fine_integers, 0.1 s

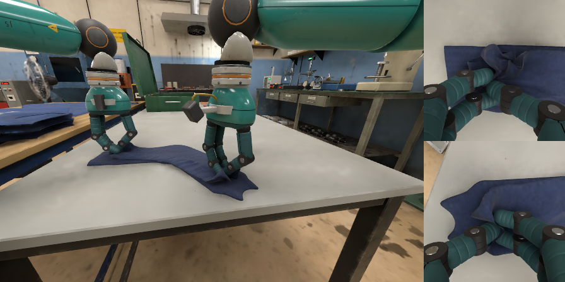R 438 -28 24, 0 1 -100, 74 67 1, 0, tips 0 -3 141, 12 7 145, -12 7 145. L 543 238 25, -1 1 -100, 13 -99 -1, 0, tips 0 1 141, 12 -9 146, -12 0 143. Base. Head 0 20. Camera 187 0 173, 94 0 -34, 0 -100 0
43839,-2814,2439,12790,28694,152,0,0,-302,14102,1151,733,14475,-1151,728,14504,54257,23794,2473,-31207,-2102,117,0,0,99,14105,1151,-910,14599,-1152,-8,14271,0,0,0,4,3483

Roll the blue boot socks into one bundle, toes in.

43571,-3008,2435,12797,28695,146,1066,0,-1610,14550,1151,1431,14623,-1152,1431,14651,54154,24092,2468,-31208,-2099,116,868,0,1453,14600,1151,-1321,14682,-1151,-1334,14678,6,-16,0,21,3492
